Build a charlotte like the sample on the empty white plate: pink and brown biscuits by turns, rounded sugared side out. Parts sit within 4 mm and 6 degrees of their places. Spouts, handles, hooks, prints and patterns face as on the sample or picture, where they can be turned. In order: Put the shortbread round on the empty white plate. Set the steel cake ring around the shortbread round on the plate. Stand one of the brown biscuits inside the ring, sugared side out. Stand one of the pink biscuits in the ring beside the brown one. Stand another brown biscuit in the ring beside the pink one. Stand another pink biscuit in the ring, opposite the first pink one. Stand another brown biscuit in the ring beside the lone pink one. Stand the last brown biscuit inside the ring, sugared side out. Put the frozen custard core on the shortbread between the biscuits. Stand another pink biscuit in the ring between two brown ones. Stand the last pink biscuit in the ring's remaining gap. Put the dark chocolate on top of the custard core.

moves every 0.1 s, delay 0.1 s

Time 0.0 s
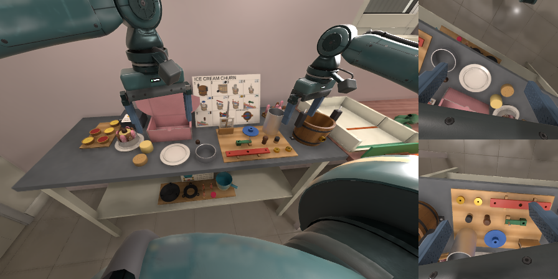C542 R574566351500600500409500459110e618528292 L472552322500600499409500459110e415508274 E476542

hold
R500498500 L500497500
R500491500e500491500 L500491500e500491500
R500483500e500483500 L500483500e500482500
R500477500e500477500 L500477500e500478500
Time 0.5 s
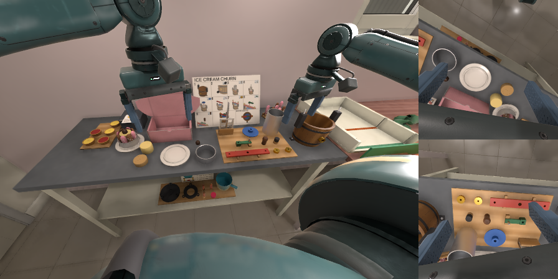C542 R574566350500600500409500459110e618529291 L472552322500600499409500459110e415509274 E476542

R500474500e499473499 L500474500e501477500
R500475500e499475500 L500476500e501478500
R500480500e500480500 L500480500e500480500
R500481500e500481500 L500481500e500480500
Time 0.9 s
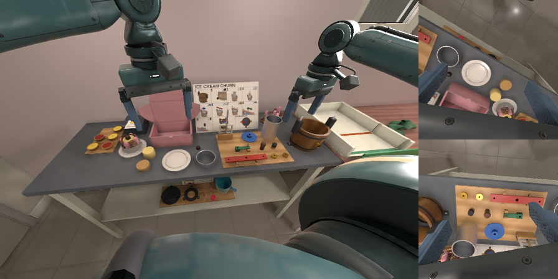C542 R574565351500600500409500459110e618527291 L472551322500600499409500459110e415508274 E476542

R500483500e500483500 L500483500e499481500
R500488500e501488501 L500488500e498484501
R500495500
hold
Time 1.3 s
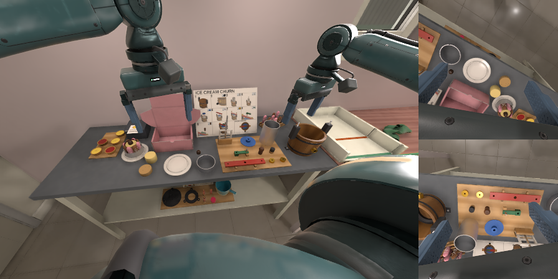C542 R574567351500600500409500459110e618529292 L472553322500600500409500459110e415509274 E476542

hold
hold
hold
R500504500500500500464 L498499498
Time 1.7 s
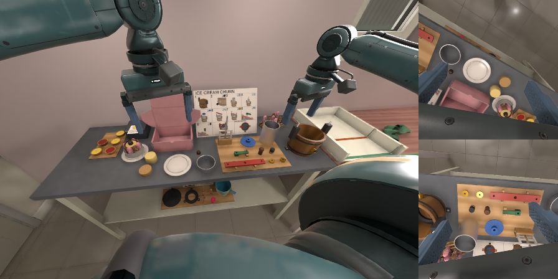C542 R574567351500600500409500459110e618528292 L472553322500600499409500459110e415508274 E476542

R500512500e501504499 L495499494
R499528500e502501496 L487500486
R500543500e502499495 L478500477
R500555500e502500496 L470500470
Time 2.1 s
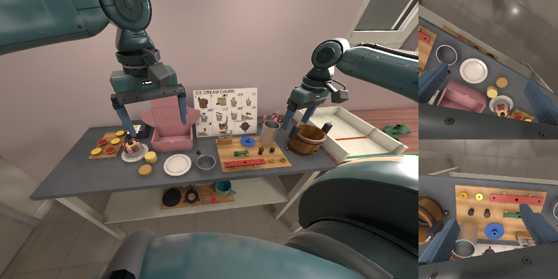C542 R574575351500600500409500459082e619529291 L468552317500600500409500459110e411508272 E476542

R499561500 L466500465
R496557500 L464500463
R490548499 L463500462e463502464
R476530498500501499500 L464500462
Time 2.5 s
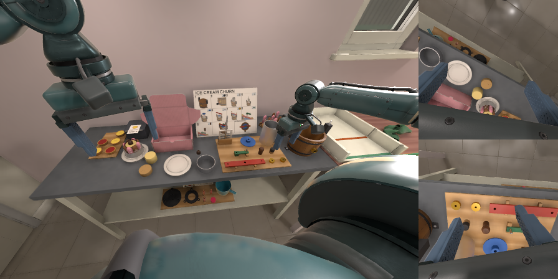C542 R573601350500600500409500459074e619533291 L453552302500600500409500459110e395509260 E476542

R461514497 L464500462
R451505497500502500500 L463500463
R445501497500502500500 L463500463
R442500496500502500500e463540529 L463500462
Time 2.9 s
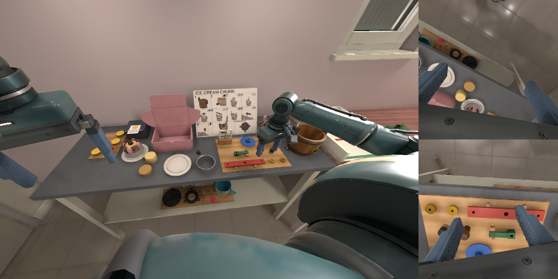C542 R555607349500600500408500461074e613557298 L437553285500600500409500459110e380512242 E476542

R443499496500502500500e464519531 L465500463
R444499497500502500500e465507531 L469500468500500500500
R443500497e463501531 L474500474
R443500496500501500500e461498529 L484500484
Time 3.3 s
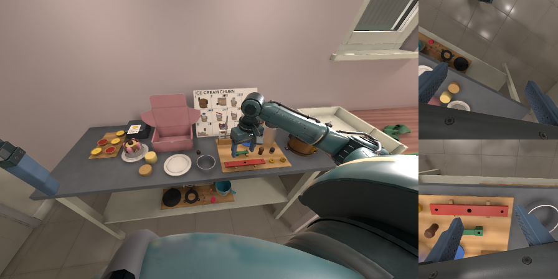C542 R530606348500600500407500464074e597569312 L423553270501600500409501459110e371519222 E476542

R444500496501502500500e459495527 L492500492
R444500497501502501500e457496524
R443500496500502501500e454496521
R443500496e450498517
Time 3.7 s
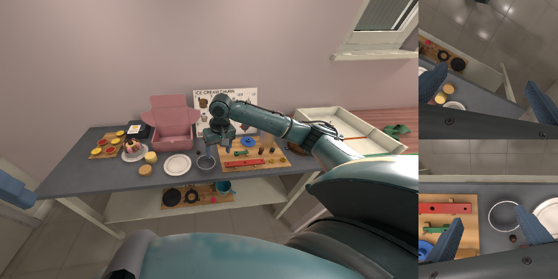C542 R505606346500600500406500467074e578567324 L419553267500600500409500459110e370521215 E476542

R443500496500502500500e449500512
R444500496e449493510 L500500500
R444500496500502501500e449490507
R444500496500502501500
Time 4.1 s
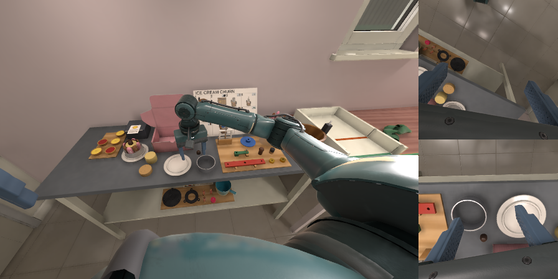C542 R480607344501600500405501469074e555566330 L419553267500600500409500459110e370521215 E476542

R445500496
R450499496500502501500
R458500496
R473500498
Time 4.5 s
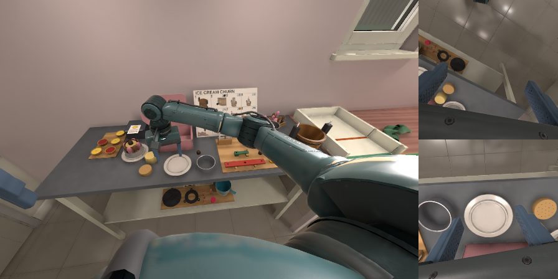C542 R457607342500600499404500472074e532563329 L419553267500600500409500459110e370521215 E476542

R486500499501500500500
R495500500
hold
hold
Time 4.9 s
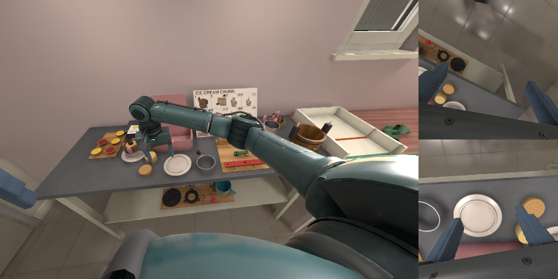C542 R451607342500600500404501472074e524562327 L419553267500600500409500459110e370521215 E476542

hold
B501497504
B504492512
B508487520
B511482528
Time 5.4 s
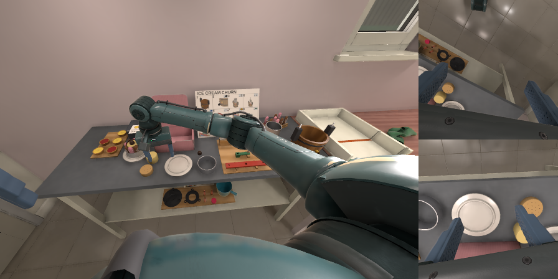C542 R451606342500600500404500472074e524562326 L419553267500600500409500459110e369521216 E476542

R500501501 B513477535
B515473541
B517470545
B519468550
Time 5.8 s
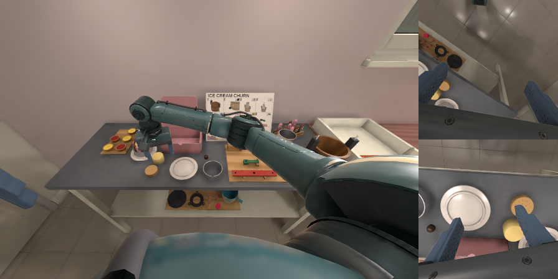C542 R451607342500600500404500472074e525562325 L419553267500600500409500459110e369521216 E476542

B520467553
B520466554
B520465553
B520466552
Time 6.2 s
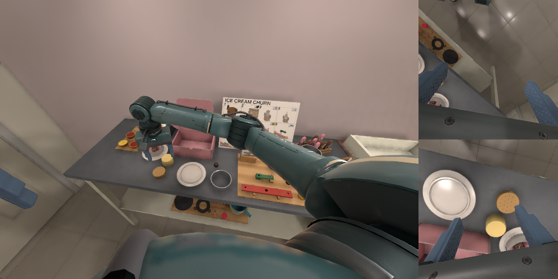C542 R451607342500600500404500472074e525562325 L419553267500600500409500459110e368521216 E476542

B519468550
B518471547
B516473542
B513477536
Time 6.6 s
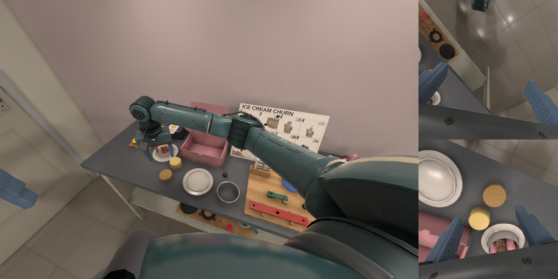C542 R451607342500600500404500472074e525562325 L419553267500600500409500459110e369521216 E476542

B510481528
B508486521
B505492513
hold
